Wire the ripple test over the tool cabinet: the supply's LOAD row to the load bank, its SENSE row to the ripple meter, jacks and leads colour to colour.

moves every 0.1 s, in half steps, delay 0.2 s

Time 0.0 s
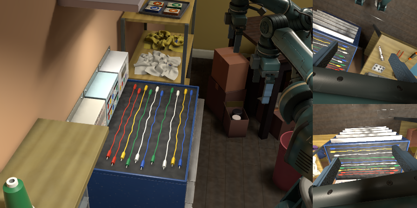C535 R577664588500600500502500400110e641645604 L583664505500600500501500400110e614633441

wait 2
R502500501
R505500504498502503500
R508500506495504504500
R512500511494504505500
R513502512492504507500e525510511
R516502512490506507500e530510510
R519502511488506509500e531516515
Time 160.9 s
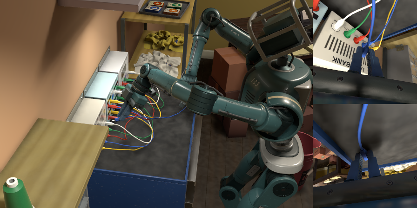C535 R546768647509582557401500517013e564670663 L469732558448582475543500410013e540675510

R501486498500494500500e506502512 L505500534500512500500
R498478499500490500500e508506523 L506500539500514500500
R496470499500486500500e510506530 L506500539500514500500
R484464501501478498500e512504531 L506500539500514500500
R472462504501472498500e515506533 L506500539501514498500
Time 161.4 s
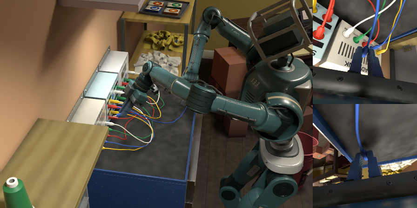C535 R546763647505582557400500509013e566670668 L471732566445582481533500406013e539675513

R461460509500468500500e518504533 L506500539501514498500
R456460512502466501500e520494527 L507500538500512500500
R452458514502464501500e523484519 L509500539500514500500
R449460515501464498500e523486519 L506500539500514500500
R447468515500464500500e521506533 L506500539500514500500
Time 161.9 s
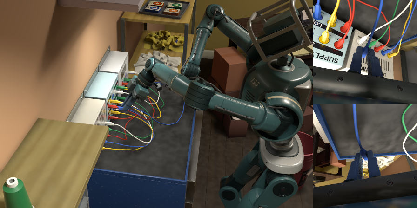C535 R536752649488582556402500479013e571669676 L473732577444582488520500402013e538675518

R444478519500462500500e519516539 L508502540500514500500
R442486525500462500500 L508502540500512500500
R439490525501462498500 L506502542500514500500
R439492525501464498500 L506502539500514500500
R437494525500464500500 L506502539500514500500
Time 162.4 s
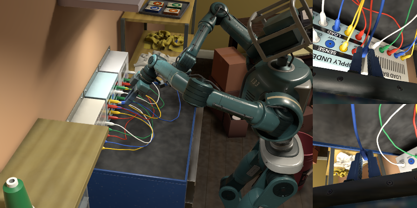C535 R520747655469582548416500446013e576671684 L474732588443582496508500400013e538676523

R437494525500462500500e515526531 L506500539500514500500
R439494525500462500500e513530529 L506502542500514500500
R439496525500462500500 L502504538500514500500
R441496523500462500500 L497506535500512500500
R442498522500462500500 L490510530500512500500
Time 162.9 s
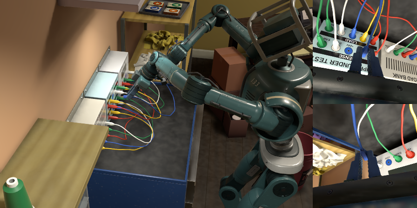C535 R503745662455582535439500421013e580677691 L476733599443582503494500400013e537678529

R444500519500464500500 L487512528500512500500
R444504519501464498500 L486512519502510501500
R448506517501464498500 L488512513502508501500
R456508512500470500500 L490512507
R465510511499476502500e493514500 L489512505500504500500
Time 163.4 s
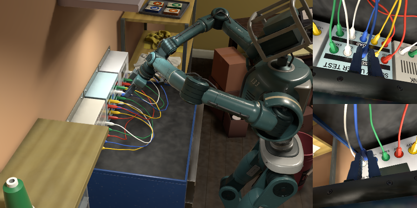C535 R488746667446582517470500405013e580682694 L472736605443582509485500401013e536681533

R472514507500484500500e491510496 L489512502
R480516503502492501500e488510493 L490510500
R487514501502496501500e491510496 L494508501
R493510502500496500500e495502496 L494506501500502500500
R497504500e497500498
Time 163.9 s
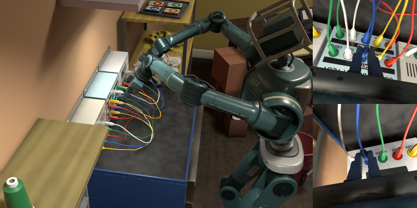C535 R481749669443582510483500402013e577686693 L470739606444582510483500401013e536684535

L500500500
hold
hold
R492500501500502503500 L497500498500498500500
R482502501501502506500 L494500498
R479502502 L490502500
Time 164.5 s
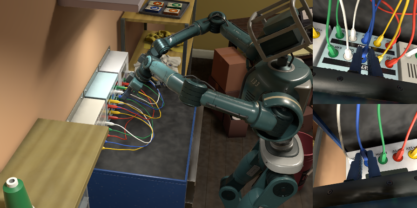C535 R480750669443582509483500401013e577686693 L469739606444582510482500402013e536684535

R483502503 L488502503
R488500503 L488500503
R488498503 L486498502
R483500503 L483498503
R479502505 L480500503
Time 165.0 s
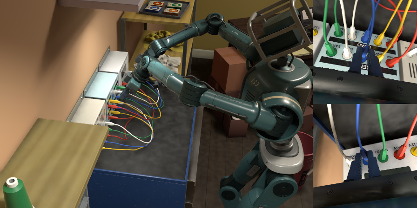C535 R476750670441580510483500401013e574687691 L467740606444582510483500401013e536686537

R476502505500500503500 L476502502499498504500
R472502507501500506500 L473504500501498506500
R467504508501500508500 L468504499501500506500
R467504508 L464504498501500506500
R466504510
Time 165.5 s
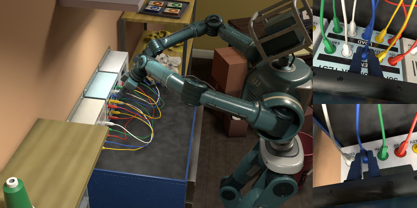C535 R472750670441580510483500401013e572689689 L463740607443581510483500401013e536688540

R467504508
R478502506501500506500 L481502499500498503500
R490502503500500503500 L493500500500500500500
R496502502500502500500 L497500500
R499502502 L500500500
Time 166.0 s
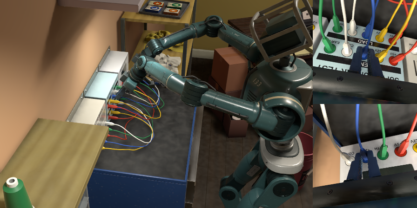C535 R472750670441580510483500401013e572689689 L463740607443582509483500401013e536688540

L500500500
hold
hold
R493502502 L497500500
R490502503500500500510 L494500501500500500510
R490502503500500500509
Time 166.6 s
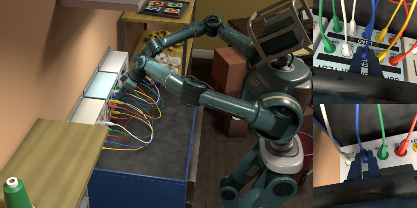C535 R472750670442580510482500402013e572689689 L463740607443582510483500401013e536687539

hold
hold
R503496500 L503498500
R508494499e508488503 L508492499
R517490497 L517484497
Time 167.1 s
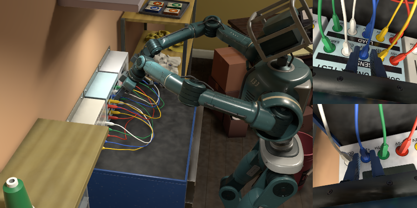C535 R471750671442581510483500402022e572689689 L462740607443582510483500401023e536687540

R528480496 L535470493
R539472494 L552462491
R552466493 L569456486
R562462491 L582454486
R568462488e552474531 L588454485e520446463
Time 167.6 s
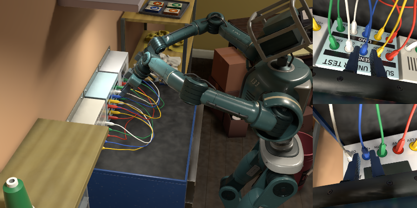C535 R478745669442581510482500402022e578684693 L471733605443581510483500401023e537679532

R573462489e555476530 L585458486
R574462490500500500500e554480527 L568468488
R570464489 L546478492
R555474493 L522490497
R536482494
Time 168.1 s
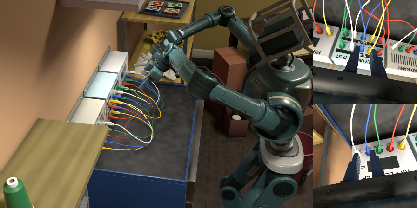C535 R498734666441580510483500401022e593679701 L492722602443581510483500401023e542668523

R518492496 L500500500
R506498499 L500500500
hold
hold
hold
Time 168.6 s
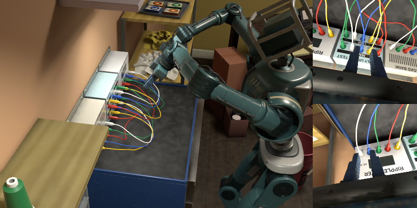C535 R505731665441580510483500401022e596679703 L494721602443582510483500401023e542668523

hold
hold
hold
hold
hold
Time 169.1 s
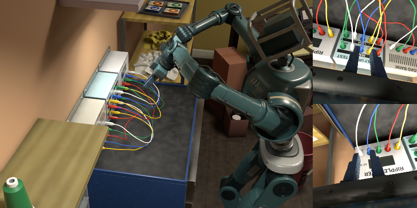C535 R505731665441580510483500401022e596679703 L494721602443582510483500401023e542668523

hold
hold
hold
hold
hold
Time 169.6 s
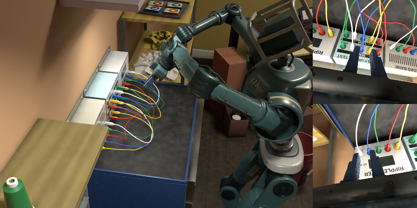C535 R505731665441580510483500401022e596679703 L494721602443582510483500401023e542668523

done
